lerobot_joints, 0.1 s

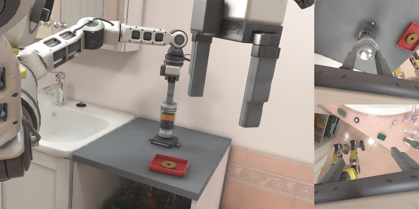R joints 5 134 23 96 -41 107 -159, 310 -347 364, 0 0 -100, 0 -100 0, 110. L joints 119 34 -126 54 120 -90 165, 564 329 177, 0 0 -100, -47 -89 0, 41. Torso joints 369. Base. Camera 96 -659 453, 38 89 -27, 93 -36 11
{"right_j1.pos": 4.5, "right_j2.pos": 133.7, "right_j3.pos": 23.2, "right_j4.pos": 95.6, "right_j5.pos": -41.3, "right_j6.pos": 106.7, "right_j7.pos": -159.0, "right_grip.pos": 100, "left_j1.pos": 119.0, "left_j2.pos": 34.0, "left_j3.pos": -125.8, "left_j4.pos": 54.4, "left_j5.pos": 119.7, "left_j6.pos": -90.0, "left_j7.pos": 165.1, "left_grip.pos": 37, "t1.pos": 369.4, "forward.pos": 0.0, "left.pos": 0.0, "turn_left.pos": 0.0}

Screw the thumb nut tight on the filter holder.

{"right_j1.pos": 4.6, "right_j2.pos": 133.6, "right_j3.pos": 23.2, "right_j4.pos": 95.7, "right_j5.pos": -41.3, "right_j6.pos": 106.7, "right_j7.pos": -159.1, "right_grip.pos": 100, "left_j1.pos": 119.0, "left_j2.pos": 34.0, "left_j3.pos": -125.7, "left_j4.pos": 54.5, "left_j5.pos": 119.6, "left_j6.pos": -90.0, "left_j7.pos": 165.2, "left_grip.pos": 1, "t1.pos": 369.4, "forward.pos": 0.0, "left.pos": 0.0, "turn_left.pos": 0.0}
